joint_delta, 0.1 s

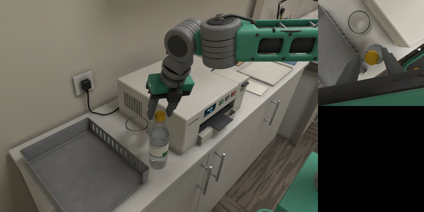R joints -41 18 5 79 32 63 35, 546 281 219, 30 -6 -95, -41 -91 -8, 48. Torso joints 379. Camera 164 698 652, 55 -59 -59, -72 -70 4

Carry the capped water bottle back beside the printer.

R470446520569524397463500
